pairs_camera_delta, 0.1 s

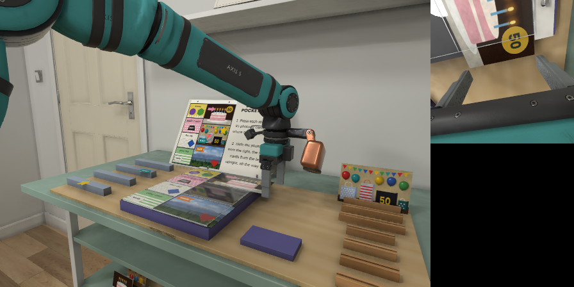R 158 114 696, -1 98 19, 52 -16 84, 107. Camera 288, 0 -98 -19

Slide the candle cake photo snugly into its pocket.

position x=-1 y=+0 z=+0 rotation rx=+0.0 ry=+0.0 rz=-0.1 grip=-21
